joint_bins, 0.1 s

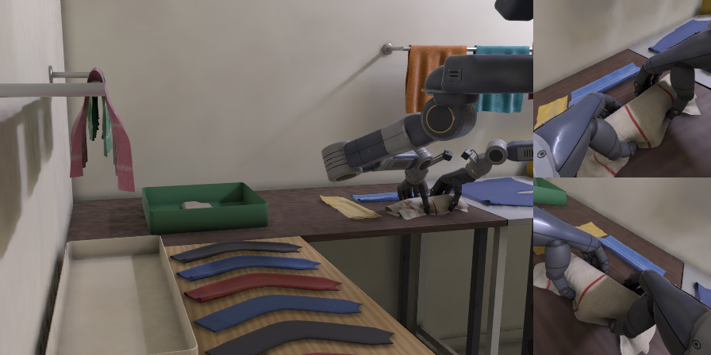R joints 47 66 -99 94 54 -39 43, 529 -66 18, -3 33 -94, 94 32 8, 56, tips 16 12 124, 21 85 125, 4 83 125, -13 80 122, -27 80 109. L joints 37 64 -100 99 28 -53 79, 515 18 18, 5 -32 -94, -99 9 -8, 57, tips 16 -12 124, 21 -86 125, 4 -83 125, -12 -79 122, -27 -81 109. Torso joints 486. Base. Camera -1135 972 468, 95 -25 -19, -26 -97 0

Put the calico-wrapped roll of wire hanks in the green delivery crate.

128 128 128 128 128 127 128 110 128 128 128 128 128 128 128 128 128 128 128 128 128 128 128 128 128 128 129 128 127 128 113 128 128 128 128 128 128 128 128 128 128 128 128 128 128 128 128 128 128 128
